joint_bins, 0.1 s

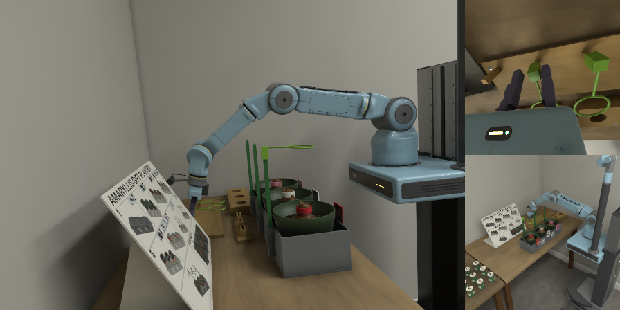R joints -5 72 -10 56 3 44 161, 788 5 62, 26 0 -97, 1 -100 0, 32. Torso joints 580. Base. Camera 685 1058 369, -5 -99 -12, -99 6 -9

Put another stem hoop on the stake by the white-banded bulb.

128 129 128 127 128 129 128 112 128 128 128 128
